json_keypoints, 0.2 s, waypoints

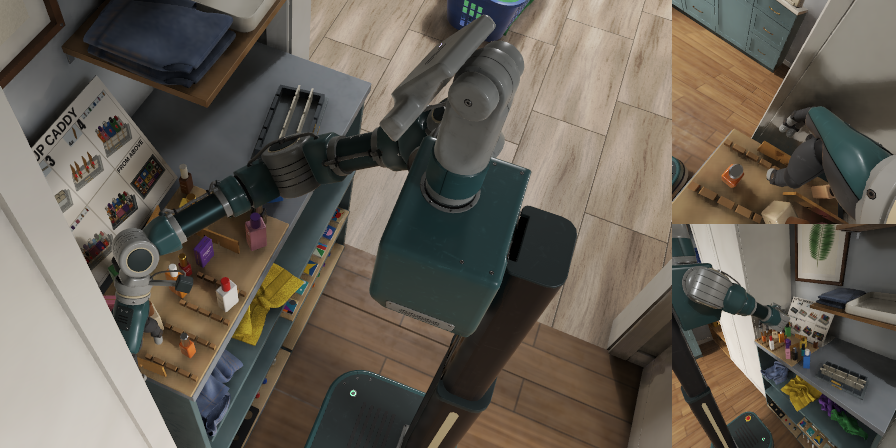R 477 214 70, -17 1 -99, -1 100 1, 62, tips 15 8 124, 24 85 125, 6 84 125, -10 40 66, -21 39 59. Base. Camera 42 571 1321, 15 -52 -84, -93 -36 6
{"arm": {"points": [498.1, 212.1, 188.2, 478.0, 172.9, 69.4, 476.9, 254.4, 70.7], "thumb": [14.9, 8.1, 124.5], "index": [24.3, 85.1, 125.3], "middle": [6.4, 84.2, 125.5], "ring": [-9.9, 40.0, 66.0], "little": [-21.2, 38.9, 59.4]}, "base": [0.0, 0.0, 0.000]}

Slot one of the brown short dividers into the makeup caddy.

{"arm": {"points": [498.1, 216.5, 187.6, 477.7, 183.7, 69.3, 477.0, 249.0, 69.4], "thumb": [14.9, 18.3, 124.4], "index": [23.7, 74.4, 125.3], "middle": [6.5, 74.1, 125.4], "ring": [-9.9, 40.1, 65.9], "little": [-21.5, 38.8, 58.6]}, "base": [0.0, 0.1, 0.001]}
